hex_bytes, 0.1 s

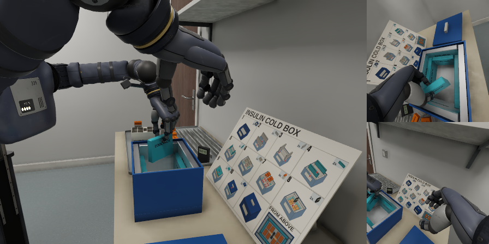R 9 65 364, 2 88 47, 85 -26 46, 44, tips 15 17 124, 21 76 125, 4 76 125, -13 76 121, -27 79 109. L -70 256 706, -12 98 12, -76 -17 62, 6, tips 16 -32 124, 16 -61 126, 7 -45 62, -10 -43 55, -22 -42 51. Base. Camera 435, 0 27 96, 100 -2 0

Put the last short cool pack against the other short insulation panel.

8008008008008008008C78008008008008008008008008008008008008008008007F87EC8AD7BF7DE895FFF800800800800800800800800800800800800800800800800800800
